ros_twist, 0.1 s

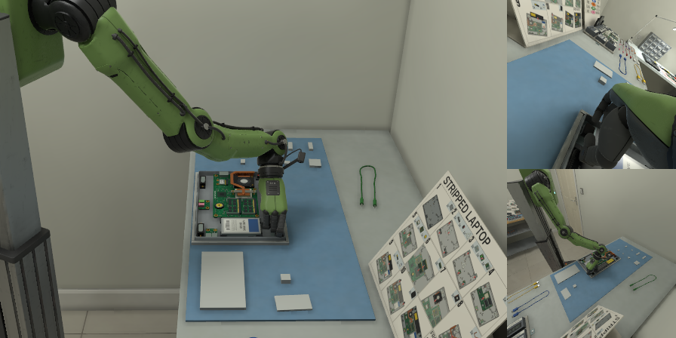R 345 -493 23, -1 -3 -100, -89 -46 2, 11, tips 18 28 106, 17 66 108, 6 43 74, -10 40 65. Base. Camera -931 -975 978, 80 35 -49, 42 -91 4

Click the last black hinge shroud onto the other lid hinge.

twist: {linear: {x: -0.002, y: 0.000, z: 0.007}, angular: {x: 0.01, y: 0.03, z: 0.00}}
gripper: {position: 0.012}
thumb: {thumb_x: 0.000, thumb_y: 0.000, thumb_z: 0.000}
index: {index_x: 0.000, index_y: 0.000, index_z: 0.000}
middle: {middle_x: 0.000, middle_y: 0.000, middle_z: 0.000}
ring: {ring_x: 0.000, ring_y: 0.000, ring_z: 0.000}
cmd_vel: {linear: {x: 0.000, y: 0.000}, angular: {z: 0.00}}
